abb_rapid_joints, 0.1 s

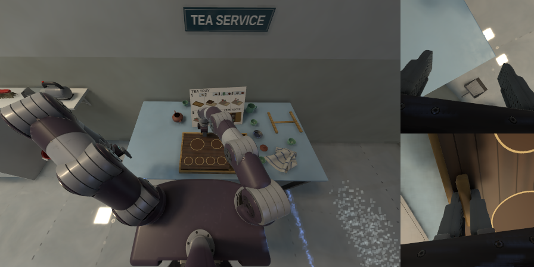R joints -18 84 7 44 -2 50 -70, 555 -31 59, -6 -5 -100, -100 1 6, 14. L joints 49 28 26 109 0 17 -4, 281 442 197, -1 -1 -100, -71 70 0, 94. Torso joints 843. Base. Head 0 57. Camera 14 2 906, 54 0 -84, 0 -100 0
T_ROB_R: MoveAbsJ [-18.4,83.7,6.6,44.2,-2.3,49.7,-69.5], vmax, fine, tool0;
T_ROB_R: g_MoveTo 13.7;
T_ROB_L: MoveAbsJ [49.0,28.0,26.4,108.9,0.1,17.1,-3.6], vmax, fine, tool0;
T_ROB_L: g_MoveTo 94.0;
Set_torso [843.5];
Set_base [0.0,0.0,0.0];
Set_head [0.0,57.1];

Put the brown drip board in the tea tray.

T_ROB_R: MoveAbsJ [-17.9,84.5,6.3,43.4,-0.5,49.6,-71.2], vmax, fine, tool0;
T_ROB_R: g_MoveTo 0.0;
T_ROB_L: MoveAbsJ [48.9,28.1,26.3,108.9,0.0,17.1,-3.4], vmax, fine, tool0;
Set_base [-0.1,0.1,0.0];
